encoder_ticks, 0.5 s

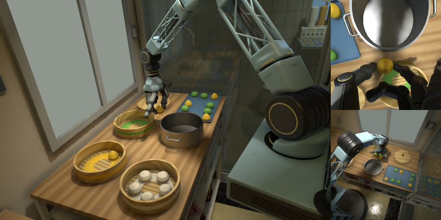R joints 28 39 19 97 -14 52 -90, 707 -164 123, -10 3 -99, 5 100 3, 42, tips 0 -36 174, 30 127 155, 0 30 179, -30 -25 119. Torso joints 486. Camera 11 672 654, 55 -70 -45, -81 -58 -8
2368,2494,2265,3155,1886,2639,1019,42,0,-36,174,30,127,155,0,30,179,-30,-25,119,486

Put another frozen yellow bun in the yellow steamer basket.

2269,2471,2287,3206,1889,2615,1111,27,0,-33,174,30,127,155,0,26,179,-30,-25,119,486
